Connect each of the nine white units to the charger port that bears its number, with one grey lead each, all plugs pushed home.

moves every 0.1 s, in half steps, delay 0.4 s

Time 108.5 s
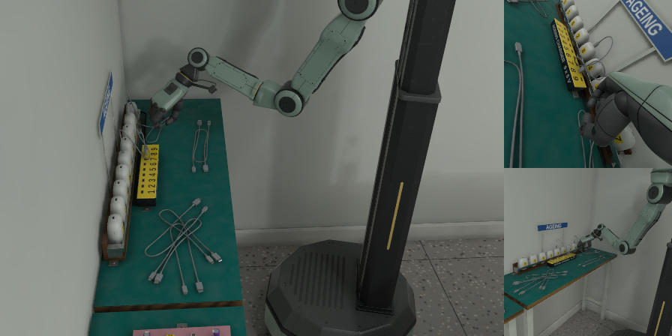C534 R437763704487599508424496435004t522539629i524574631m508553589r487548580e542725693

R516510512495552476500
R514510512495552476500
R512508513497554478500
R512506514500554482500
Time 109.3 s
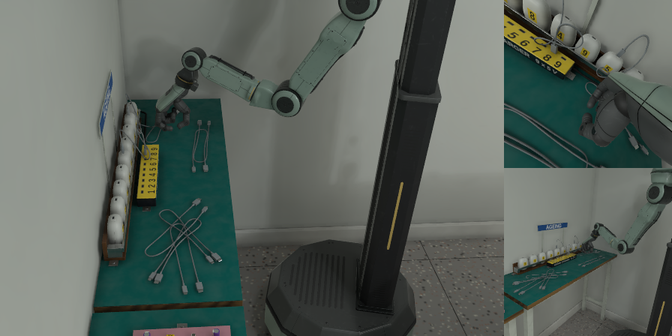C534 R445767709525596493403526503004t522539629i524574631m508553589r487548580e540724691

R503502520505558495500
R505500522506558497500
R503500524508556497500
R501500524510556499500
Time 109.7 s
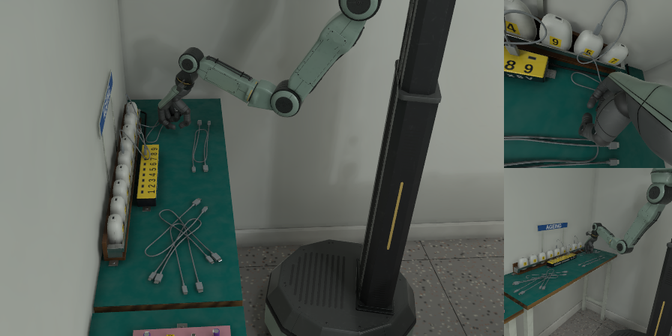C534 R447768713528594482417533544004t522539629i524574631m508553589r487548580e538724690

R501500524512556502500
R502500526513556504500
R502496528513556506500
R502494528515554508500
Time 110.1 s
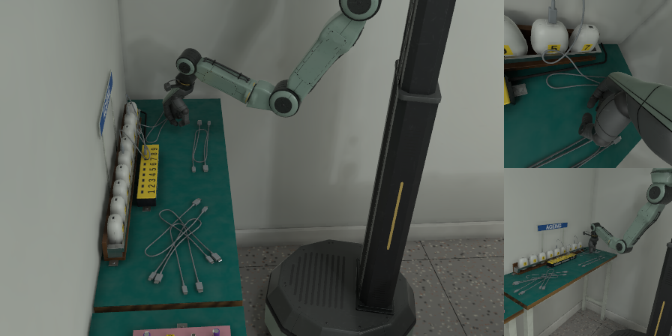C534 R447768718520595476445531578004t522539629i524574631m508553589r487548580e537723689

R502494530517554510500
R502494530518554512500
R504492530518552514500
R504490530520550515500
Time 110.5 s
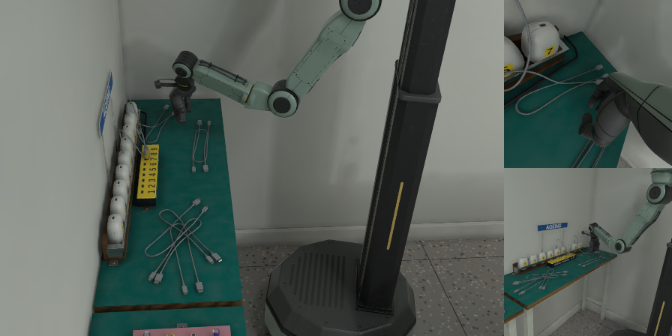C534 R447768724505598480483520596004t522539629i524574631m508553589r487548580e536723688

R504492530523550517500
R504492530523550517500
R504496530525548519500
R504502528525544521500
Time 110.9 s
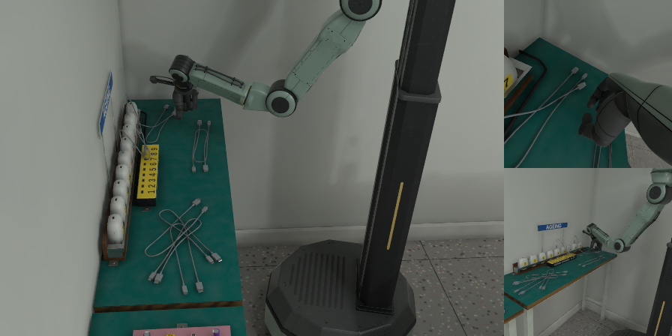C534 R447766732489599495521507597004t522539629i524574631m508553589r487548580e534722687

R503512520518532516500
R501518510509518509500
R503516504505510503500
R502510502502506502500
